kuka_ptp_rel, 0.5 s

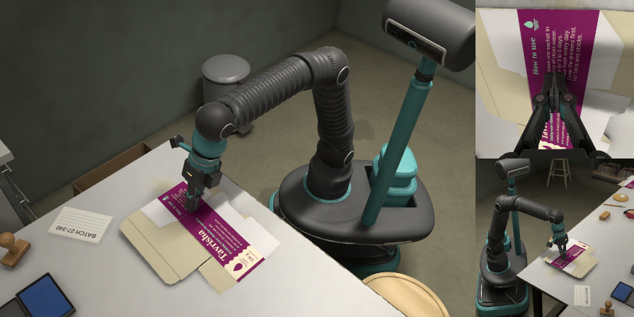R joints -45 15 74 -4 74 89, 495 408 790, 26 16 -95, -65 -70 -29, 0. Torso joints 112. Camera 386 1005 1559, 0 -70 -72, -100 -1 0

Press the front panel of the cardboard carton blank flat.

PTP_REL {A1 1.67, A2 0.47, A3 -4.63, A4 1.32, A5 3.86, A6 -3.07}
GRIP(40.0)
